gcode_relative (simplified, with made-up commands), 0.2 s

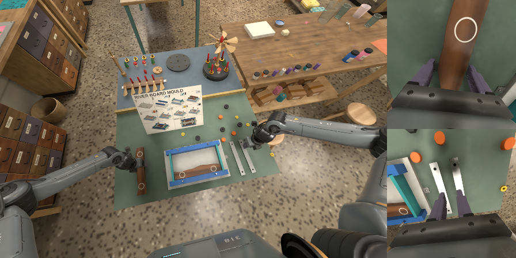R 358 -373 952, 0 0 -100, 0 -100 0, 26. L 389 311 840, 0 0 -100, 0 -100 0, 75. Base. Head -12 67. Camera 217 -12 1707, 38 -8 -92, -20 -98 0

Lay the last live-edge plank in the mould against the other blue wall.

T2 G91 G1 X0.1 Y0.0 Z-1.2 A0.0 B0.0 C0.0 S34.6
